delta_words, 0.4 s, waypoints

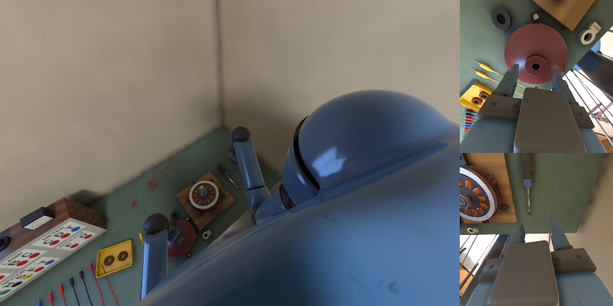R 42 755 449, -1 100 0, 65 0 76, 52. L -253 855 133, 1 100 0, 86 0 -51, 70. Base. Camera 951, 0 83 56, 100 0 0

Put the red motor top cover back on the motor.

R right 0 L down 43 away 1 tipaway 0 B500500500
